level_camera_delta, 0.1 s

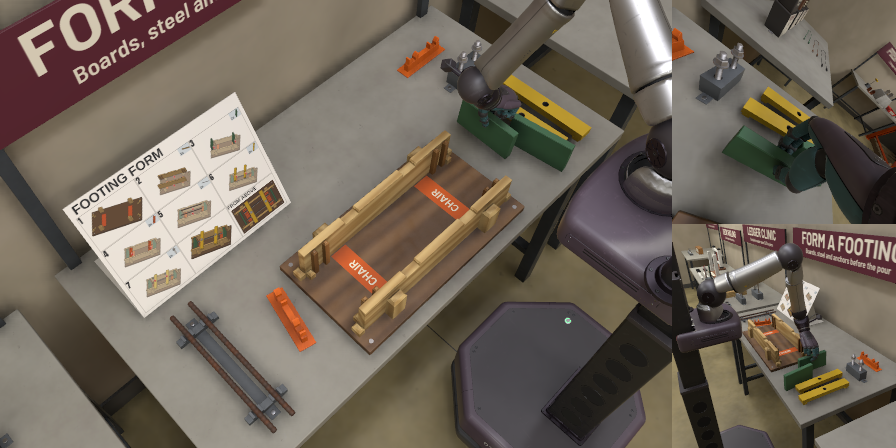R 352 1248 1055, 0 100 0, 76 0 65, 13, tips 14 32 124, 23 60 125, 6 60 126, -10 41 57, -22 41 52. Base. Camera 2154, -1 85 52, 100 1 0

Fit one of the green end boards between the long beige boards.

R500449500500500500487t501522492i498488495m499488494r499501499l500501499 B500500500
